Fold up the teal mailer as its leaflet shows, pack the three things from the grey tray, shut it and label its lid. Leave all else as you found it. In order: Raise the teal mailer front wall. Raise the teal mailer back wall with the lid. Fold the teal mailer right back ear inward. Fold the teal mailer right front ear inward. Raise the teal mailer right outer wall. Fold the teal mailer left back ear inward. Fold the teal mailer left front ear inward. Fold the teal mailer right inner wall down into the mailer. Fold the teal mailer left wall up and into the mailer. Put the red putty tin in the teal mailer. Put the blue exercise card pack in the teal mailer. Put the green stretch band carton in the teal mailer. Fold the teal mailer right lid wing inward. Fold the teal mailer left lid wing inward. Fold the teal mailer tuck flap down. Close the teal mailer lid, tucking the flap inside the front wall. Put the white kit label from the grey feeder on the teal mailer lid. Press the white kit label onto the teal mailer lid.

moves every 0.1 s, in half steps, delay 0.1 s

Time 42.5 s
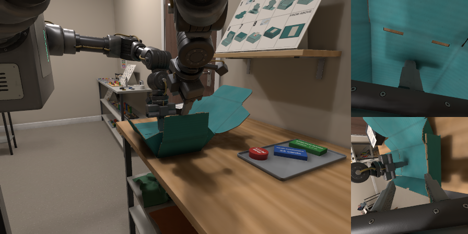C515 R504528400489571570535568436060e507470291 L488573447506599488592499540000e449486502

R501492528468568532460
R492520545463576536460
R489538553463578536471e534440647
R487554555463580536500
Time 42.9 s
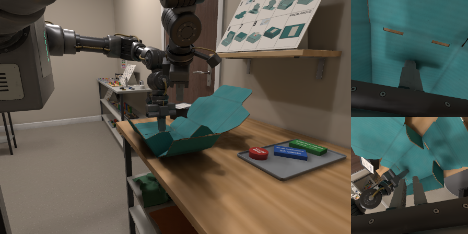C515 R503526406502584555485554417007e510458304 L488573447506599488592499540000e449486502

R487564555464578534500
R488576551464578534500
R488584545466578534500 L500514502
R491592537468574532500 L497490508
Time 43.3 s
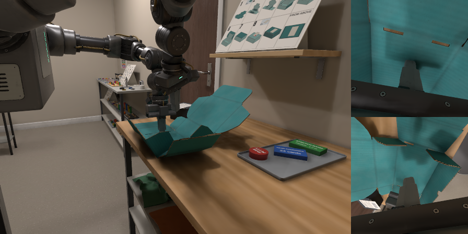C515 R500540416503595530431524431000e515453337 L488573447506599488592499540000e449486502

R492600529470568531500 L493462523498502498500
R493614521482542518500e502578569 L493442556499504488500
R492626513e502584545 L491438590499508476500
R495596505500502500500 L493444606498512468500
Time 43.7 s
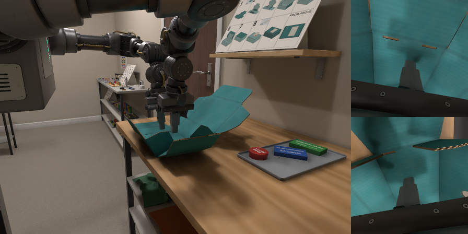C515 R499566422494599513408500461000e515470360 L486563458514598487592492537000e441480514

R498554502 L498452611498514464500
R500530500 L508462614499516460500e383496598
R500524498 L516472615498518455500e367514594
R500520498 L528492612496520449500e361542579
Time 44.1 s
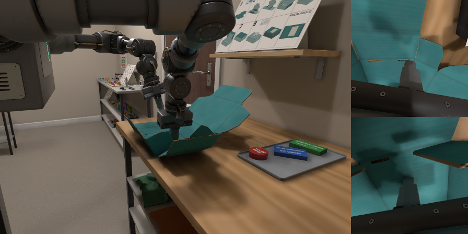C515 R498573423494599513408500461000e515475361 L487555478535592484591470528000e425478530

L536512603498520447500e372560561
L528514568500512464500
hold
hold
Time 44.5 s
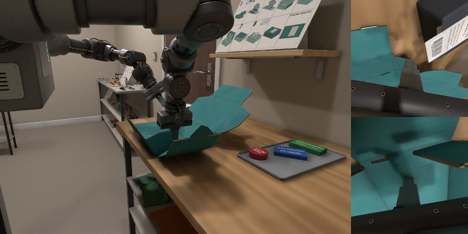C515 R498573423495599513408501461000e515476360 L492556495558578477581445519000e401487542

L504502497
hold
hold
hold
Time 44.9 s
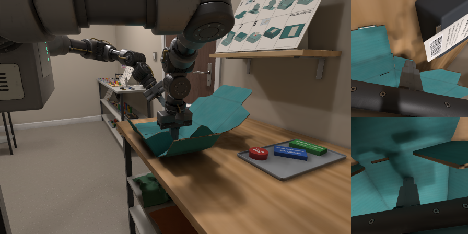C515 R498573423495599513408501461000e515476361 L492556495559578478581445519000e400487542

L506504501
hold
hold
hold
